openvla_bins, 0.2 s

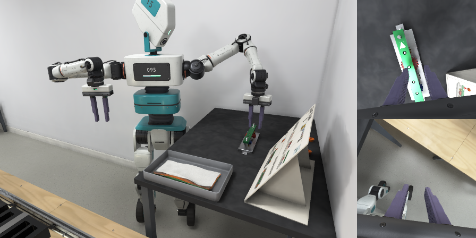R -371 -1 1049, 2 94 35, -100 -1 8, 40. L 403 34 1136, 4 94 34, 83 16 -54, 38. Base. Camera 538, -3 -94 -35

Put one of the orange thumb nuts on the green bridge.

128 128 128 128 128 128 79 146 126 128 128 154 134 91 128 128 128
